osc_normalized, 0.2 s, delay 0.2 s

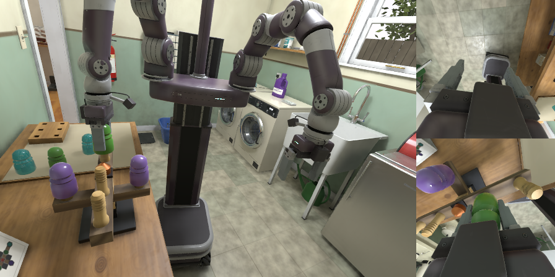R 354 -326 1023, 9 3 -100, -100 -1 -9, 55. L 515 251 1038, 0 0 -100, 0 -100 0, 94. Base. Camera 915 -133 1351, -87 21 -45, 16 98 15

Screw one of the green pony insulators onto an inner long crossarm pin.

[0.001, -0.006, -0.002, 0.064, 0.011, -0.700, 0.05, 0.000, 0.000, 0.000, 0.000, 0.000, 0.000, -1.00, 0.000, 0.000, 0.000]
